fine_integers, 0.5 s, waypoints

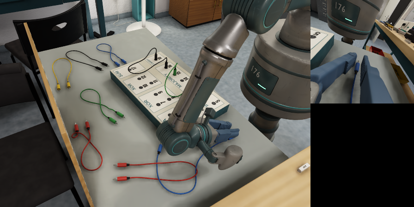R 386 165 801, -93 -4 -36, -8 99 10, 17. Base. Camera 822 519 1402, -28 -66 -70, -93 37 3
38599,16533,80102,1427,-19300,-455,1652,0,0,0

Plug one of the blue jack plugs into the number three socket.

38471,16812,77659,1427,-19298,-453,1704,11,11,0
